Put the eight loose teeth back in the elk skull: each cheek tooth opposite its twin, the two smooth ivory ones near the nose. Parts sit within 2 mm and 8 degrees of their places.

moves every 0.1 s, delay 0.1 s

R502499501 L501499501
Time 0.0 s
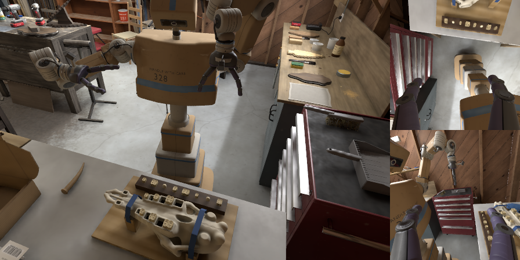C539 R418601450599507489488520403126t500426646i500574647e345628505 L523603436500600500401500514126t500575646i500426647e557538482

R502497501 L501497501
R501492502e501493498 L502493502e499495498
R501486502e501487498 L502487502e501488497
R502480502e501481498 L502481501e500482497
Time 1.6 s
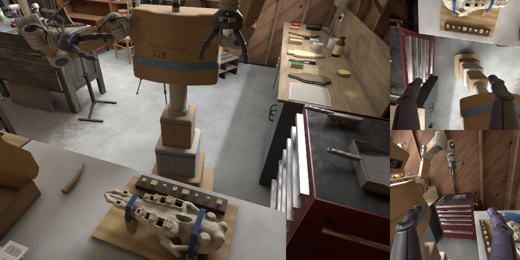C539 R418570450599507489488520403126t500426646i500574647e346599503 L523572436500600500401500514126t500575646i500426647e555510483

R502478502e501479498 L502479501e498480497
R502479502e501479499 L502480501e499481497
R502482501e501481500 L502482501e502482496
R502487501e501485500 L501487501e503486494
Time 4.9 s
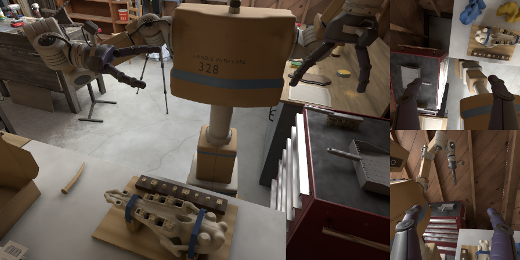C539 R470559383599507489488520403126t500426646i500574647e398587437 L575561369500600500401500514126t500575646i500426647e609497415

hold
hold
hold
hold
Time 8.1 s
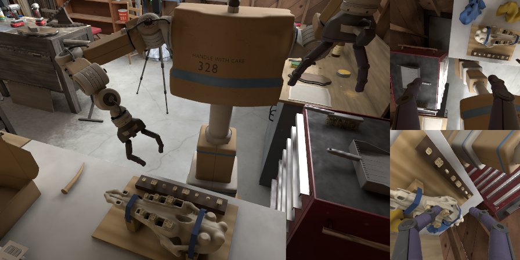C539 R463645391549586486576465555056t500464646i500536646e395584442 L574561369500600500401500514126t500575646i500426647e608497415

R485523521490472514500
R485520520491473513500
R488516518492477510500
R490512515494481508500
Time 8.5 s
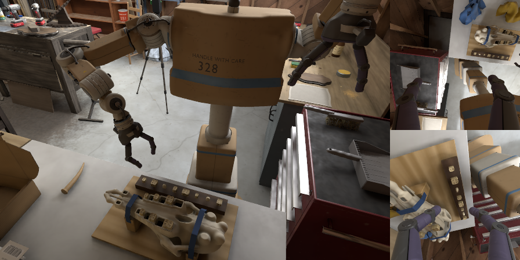C539 R456656400536593489551490585056t500464646i500536646e394585445 L574561369500600500401500514126t500575646i500426647e608497415

R493508512497486506500
R496504508498491504500
R499501504499496502500
hold
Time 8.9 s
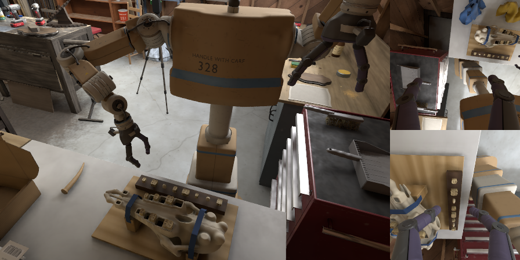C539 R452660405530595491531499595056t500464646i500536646e394585447 L574561369500600500401500514126t500575646i500426647e608497415

hold
hold
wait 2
R503498501
R503497501
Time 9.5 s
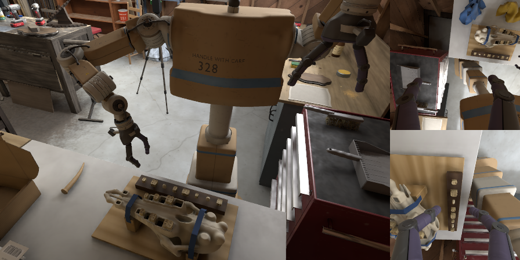C539 R452660405530595491531499595056t500464646i500536646e394585447 L574561369500600500401500514126t500575646i500426647e608497415

hold
hold
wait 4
R500507501t500503500i500496500
R500518501t500510498i500487498
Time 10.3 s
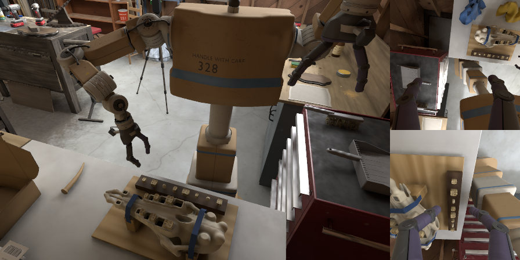C539 R452660405530595491531500595056t500464646i500536646e394585447 L574561369500600500401500514126t500575646i500426647e608497415

R498531501t500504499i500494499
R495540500t500499500i500501500
R495543501t500496501i500505501
R497539501499501501500
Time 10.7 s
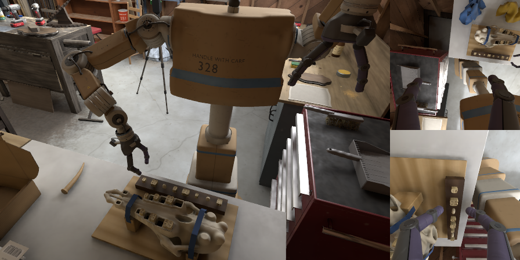C539 R450675405530595492530499595046t500468646i500530646e395590448 L574561369500600500401500514126t500575646i500426647e608497415

R499528501
R501516502
R501507501
hold
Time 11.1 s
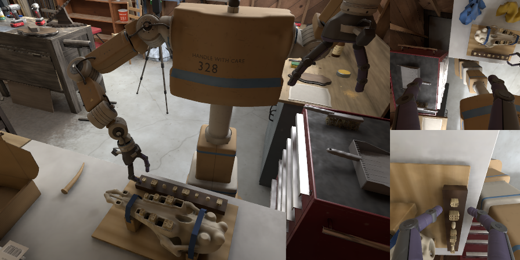C539 R450686405529595491531499595049t500467646i500532646e398596449 L574561369500600500401500514126t500575646i500426647e608497415

hold
R501498501
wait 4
R502506500t500512500i500489500
R502512499
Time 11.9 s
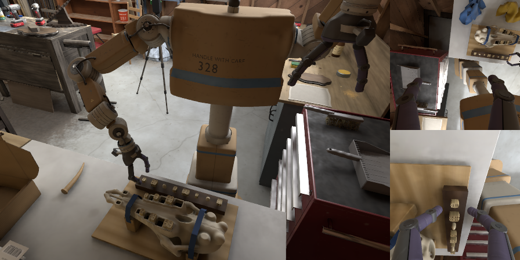C539 R449687405529595490531500595049t500467646i500532646e398596449 L574561369500600500401500514126t500575646i500426647e608497415

R502510500t500512500i500488500
R502505501t500512500i500488500
R501501501t500511500i500489500
Rt500503499i500496499
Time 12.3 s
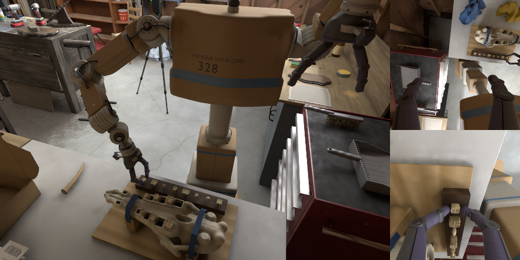C539 R450691404529595491531500595018t500484646i500518647e400599449 L574561369500600500401500514126t500575646i500426647e608497415

Rt500511495i500484493
R501498501t500520489i500470484
R501492501t500519491i500472486
R501484501t500512495i500482492
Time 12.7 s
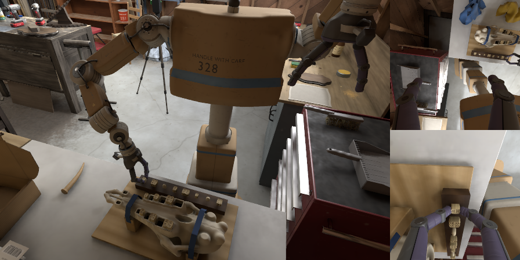C539 R450691404529595491531500595012t500486645i500515646e400599449 L574561369500600500401500514126t500575646i500426647e608497415

R502474500t500510496i500484494
R503464498
R504456492t500512495i500482493
R507452485t500515494i500478490
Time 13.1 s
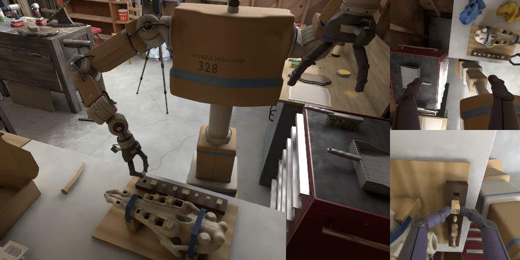C539 R450679404529595490531500595013t500486645i500515646e397594449 L574561370500600500401500514126t500575646i500426647e608497415

R510454478t500517492i500475487e502485473
R513457471t500519491i500471485e506481464
R516462465t500522489i500468482e510477459
R517467461t500520490i500470484e514474457
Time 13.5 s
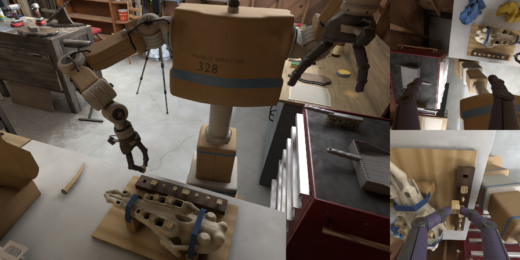C539 R454660393529595490531500595012t500486645i500515646e397587439 L574561369500600500401500514126t500575646i500426647e608497415

R518475458t500514493i500478490e519474457
R519482456t500510496i500484494e524477458
R518495458e527488464
R516506463e527500472
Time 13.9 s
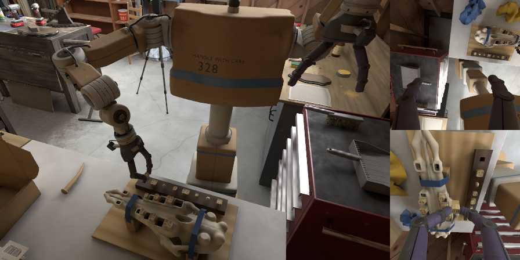C539 R462651374529595491531500595013t500486645i500515646e405576421 L574561369500600500401500514126t500575646i500426647e608497415

R510512478t500513494i500480491e518505484
R504513494t500516493i500476489
R500508501t500515494i500478490
Rt500510496i500484493
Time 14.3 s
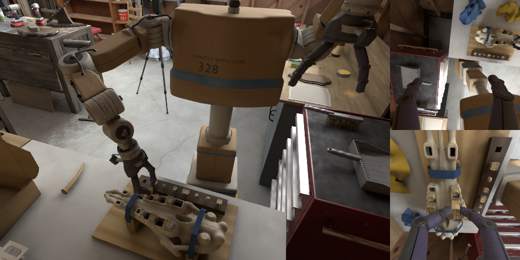C539 R465656366529595491531499595012t500486645i500515646e413577413 L575561369500600500401500514126t500575646i500426647e608497415

hold
R501499501
hold
hold
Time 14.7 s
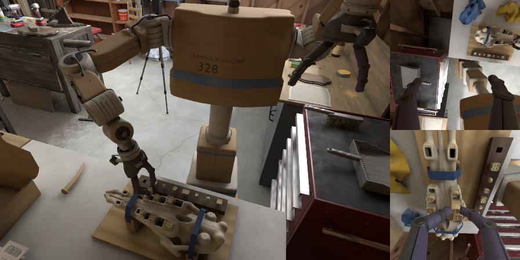C539 R465657366529595491531500595013t500486646i500515646e413578413 L574561369500600500401500514126t500575646i500426647e608497415

hold
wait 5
R501505502
R501511502
R501514502
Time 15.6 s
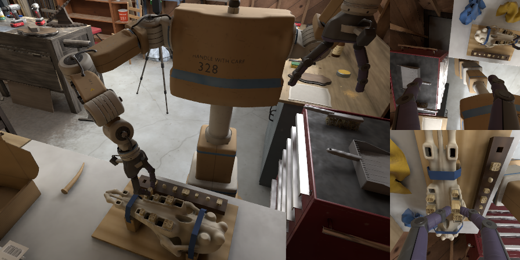C539 R465658366529595491531500595013t500486646i500515646e413578413 L574561369500600500401500514126t500575646i500426647e608497415

R501513502
R501512502
R501510502
R500509502t500513494i500480491
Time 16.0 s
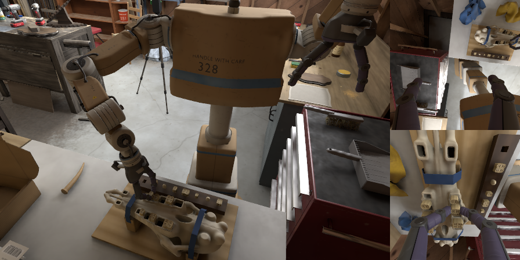C539 R465664366529595491531500595013t500486646i500515646e414581414 L574561369500600500401500514126t500575646i500426647e608497415

R500507501t500516493i500477489
R500505502t500518491i500473486
Rt500520490i500469483
Rt500522488i500467481
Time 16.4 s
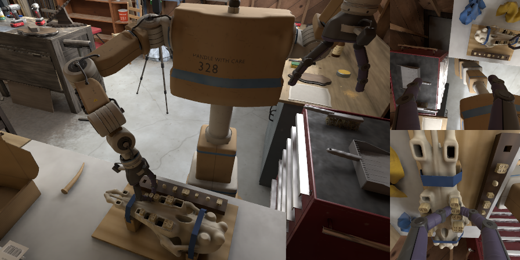C539 R465666366529595490531500595012t500486645i500515646e414582414 L575561370500600500401500514126t500575646i500426647e608497415

Rt500523488i500465480
Rt500518492i500473487
R500503502t500506498i500490497
Rt500499500i500501500
R500502502t500496500i500503500
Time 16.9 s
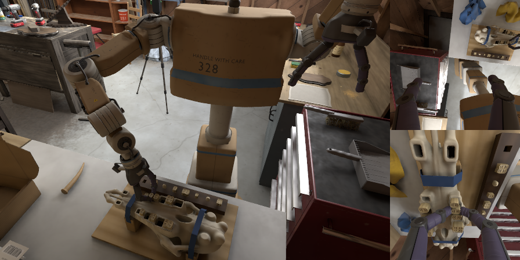C539 R465666366529595490531500595012t500487645i500515645e414582413 L575561369500600500401500514126t500575646i500426647e608497415

R500500502t500494500i500505500
R500497502t500480501i500517500
R500493502t500472502i500520501
R500486503t500476501i500515501
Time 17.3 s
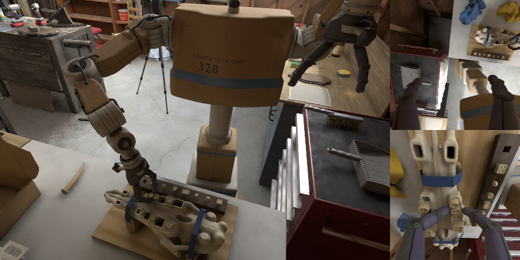C539 R465665366529595491531500595035t500474645i500526646e414582413 L574561369500600500401500514126t500575646i500426647e608497415

R500479506t500493500
R499478520t500502500i500502500
R497483535500500499500t500505500
R495495545
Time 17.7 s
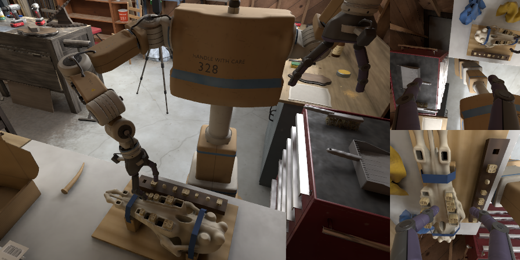C539 R465658371529595490531500595059t500461646i500536647e411579416 L575561369500600500401500514126t500575646i500426647e608497415

R494509548
R495520546500499499500
R496527541
R496534535500500499500
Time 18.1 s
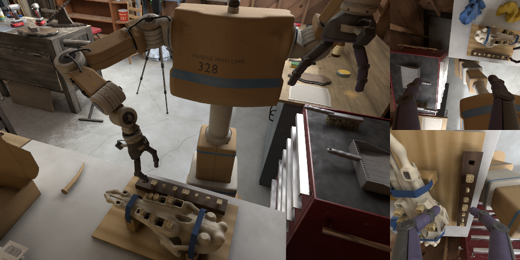C539 R462663390530595490531501595057t500463646i500537646e401582428 L574561370500600500401500514126t500575646i500426647e608497415

R497539528
R498539518
R500535510
R501526505
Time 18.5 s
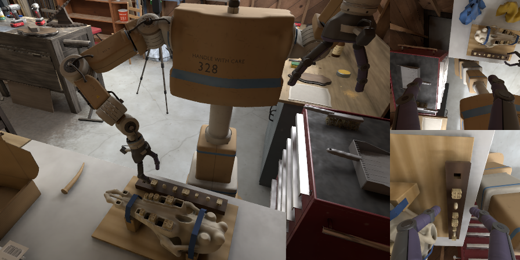C539 R461680400531595490531500595057t500463646i500537646e399589437 L574561370500600500401500514126t500575646i500426647e608497415

R501515503
R501506501
hold
hold
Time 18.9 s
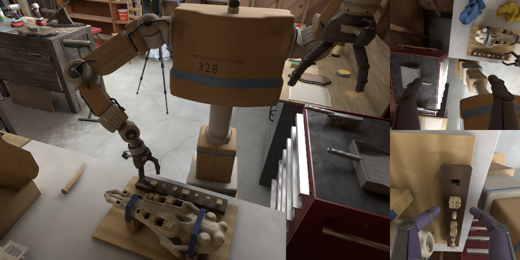C539 R461686401531595490531500595057t500463646i500537646e401594438 L574561369500600500401500514126t500575646i500426647e608497415

hold
hold
hold
R501498500
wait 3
R501507500t500512500i500488500e504502495
R501515500
R501513501t500512500i500488500
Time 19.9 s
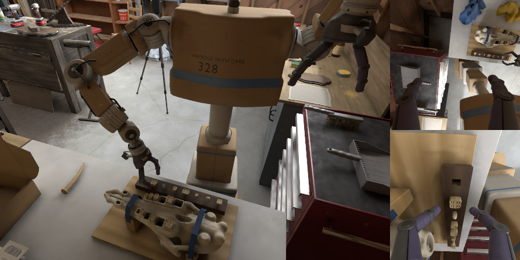C539 R461687401531595490531500595053t500465646i500535647e401594437 L574561370500600500401500514126t500575646i500426647e608497415

R501506502t500512500i500488500
Rt500511500i500488500
Rt500506498i500490497
Rt500514494i500477490
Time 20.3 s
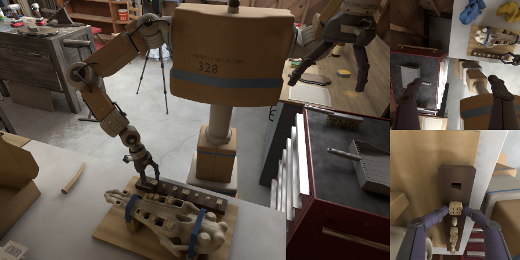C539 R461691401531594490531500595024t500481646i500521647e402595437 L574561369500600500401500514126t500575646i500426647e608497415

R500498500t500521489i500467483
R501491501t500516493i500477490
R501483501t500511496i500485494
R501473499
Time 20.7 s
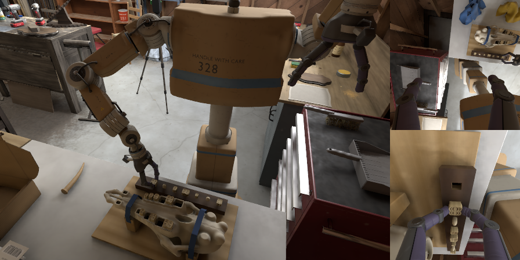C539 R461690401531595490531500595020t500482645i500518646e402595437 L574561369500600500401500514126t500575646i500426647e608497415

R502464495t500510496
R505456488t500512495i500482493
R507454480t500515494i500478491
R509456470t500517493i500475489
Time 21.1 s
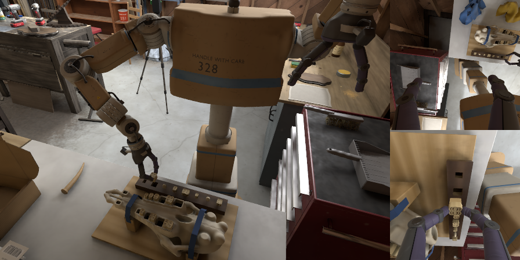C539 R462676398531594489531501595021t500482645i500519646e400589435 L574561370500600500401500514126t500575646i500426647e608497415

R510461463t500520491i500471486
R512466458t500522490i500468484
R513471456t500524488i500465481
R513476454t500519492i500472487
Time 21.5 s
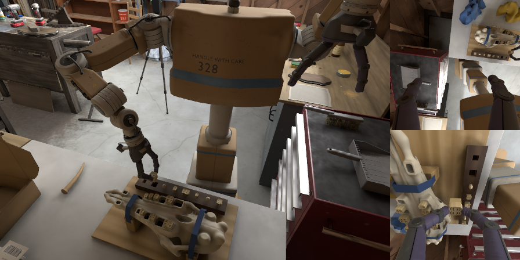C539 R465660383531595490531500595020t500482645i500518646e404582424 L574561369500600500401500514126t500575646i500426647e608497415

R513480452t500512495i500481492e530484465
R514486451t500510496i500484494
R514490450t500513495i500480492
R513499453t500516494i500477490
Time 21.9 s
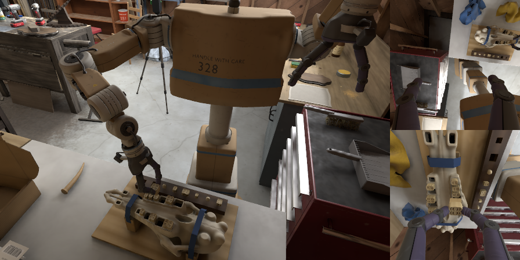C539 R471652362531595490531499595021t500482645i500519646e417576410 L574561369500600500401500514126t500575646i500426647e608497415

R511508459t500518492i500473488
R506513476t500521490i500470485
R502514491t500523489i500467483
R500510500t500524488i500465481
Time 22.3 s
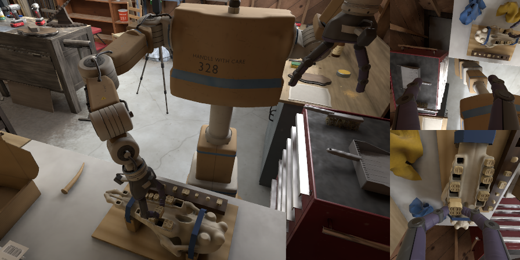C539 R475654345531595491531499595020t500482645i500518646e433574400 L575561369500600500401500514126t500575646i500426647e608497415

Rt500518492i500472487
Rt500512496i500481493
Rt500510497i500484495
Ri500484494
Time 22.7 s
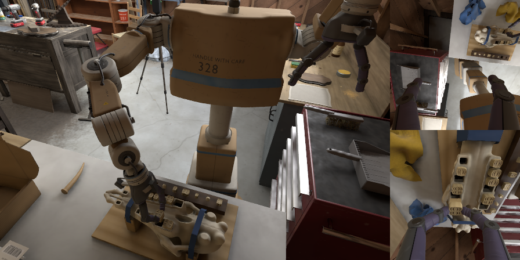C539 R475657344531595490531500595020t500482645i500519646e434575400 L574561369500600500401500514126t500575646i500426647e608497415

hold
hold
R499499503
hold
hold
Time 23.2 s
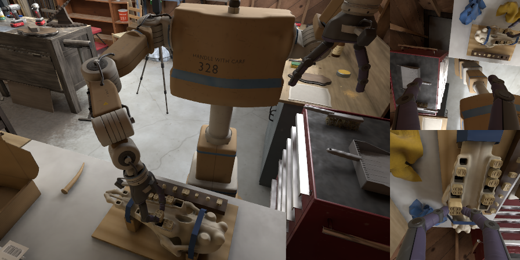C539 R475657344531595490531500595021t500481646i500519646e434576400 L575561369500600500401500514126t500575646i500426647e608497415

R500498502
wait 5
R501505502
R501511502
R501513502
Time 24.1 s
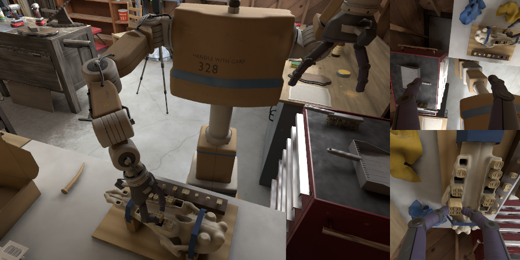C539 R475659345531595490531500595021t500481646i500519646e434576400 L575561369500600500401500514126t500575646i500426647e608497415

R500512502
R500510502
R500510502
R500510502t500514494i500481493
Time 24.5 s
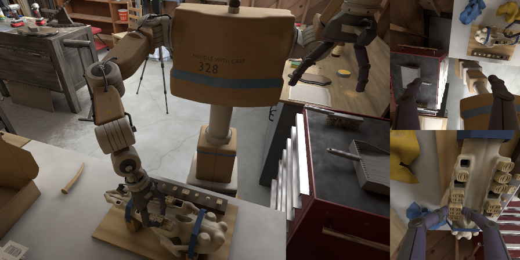C539 R475664344531594490531500595021t500481646i500518646e436579400 L575561370500600500401500514126t500575646i500426647e608497415

R500509502t500517493i500477491
Rt500519491i500474488
R499504503t500521490i500470486
Rt500523489i500467484
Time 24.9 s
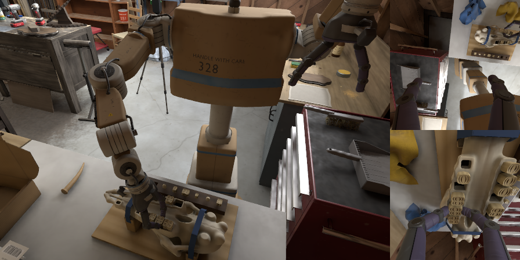C539 R475666344531594490531500595020t500482645i500518645e438580400 L575561370500600500401500514126t500575646i500426647e608497415

Rt500524488i500466482
Rt500519492i500473488
R499503503t500506498i500490497
R499502503t500499500i500501500
R499501503t500497500i500503500
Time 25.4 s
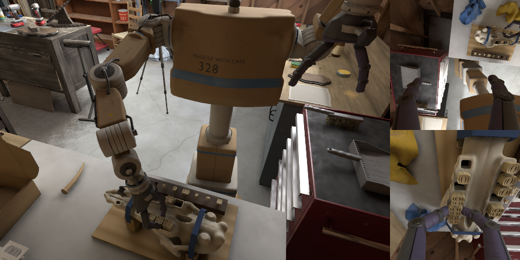C539 R475666344531594490531500595021t500481645i500519645e438580400 L575561369500600500401500514126t500575646i500426647e608497415

R500499503t500495500i500505501
R500497503t500490500i500510501
R500493503i500512502
R500484504t500494501i500511502
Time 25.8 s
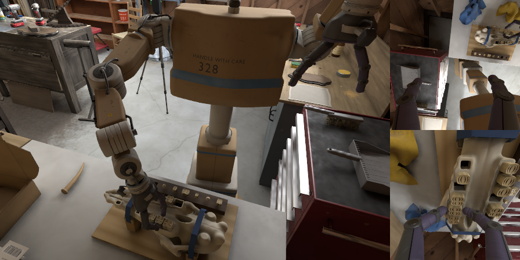C539 R475665344531595490531500595035t500473645i500525646e437580400 L575561369500600500401500514126t500575646i500426647e608497415

R500476509i500503501
R499477525i500499500
R497485542501500500500
R496494551
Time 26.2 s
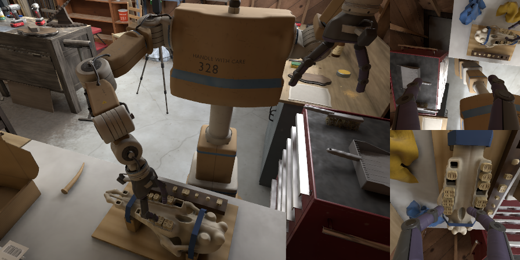C539 R475657351530595489531501595045t500470646i500531647e429577402 L575561369500600500401500514126t500575646i500426647e608497415

R497501553501500500500
R497509553501499501500
R498514551
R498519549
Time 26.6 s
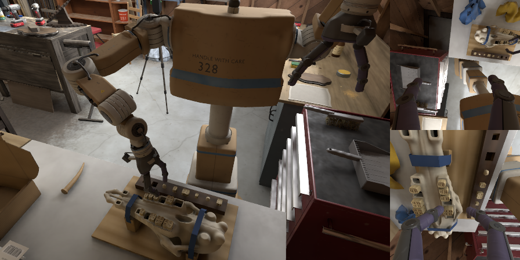C539 R473659373529595490531501595044t500470646i500530647e415581413 L574561370500600500401500514126t500575646i500426647e608497415

R498523547501500500500
R498530542e490515520
R499536536
R499538525
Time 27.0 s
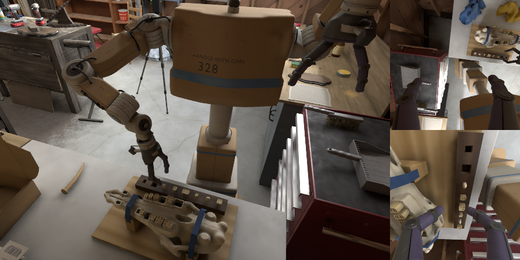C539 R472671392529595490531500595044t500470646i500530647e408588423 L574561370500600500401500514126t500575646i500426647e608497415

R499536516
R500528508
R500517503
R501507501
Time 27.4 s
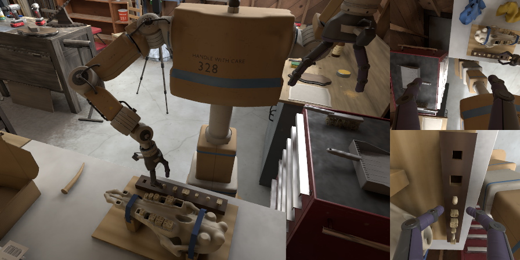C539 R472685398529595491531500595044t500470646i500530647e408596429 L574561369500600500401500514126t500575646i500426647e608497415

hold
hold
hold
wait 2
R501498499
